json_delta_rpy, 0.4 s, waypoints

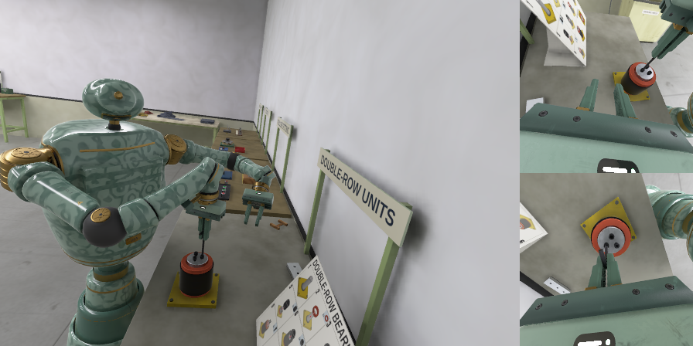R 422 59 214, 0 0 -100, -96 -29 0, 5. L 490 230 224, 29 -77 -57, -94 -35 -1, 30. Base. Camera 912 -508 667, -47 83 -29, 84 52 13

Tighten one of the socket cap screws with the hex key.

{"right": {"position": {"x": -0.3, "y": -0.6, "z": -3.1}, "rotation": {"roll": 0.0, "pitch": 0.0, "yaw": -0.4}, "grip": 0.00}, "left": {"position": {"x": -0.3, "y": -0.8, "z": -0.3}, "rotation": {"roll": 0.1, "pitch": -0.1, "yaw": 0.8}}}
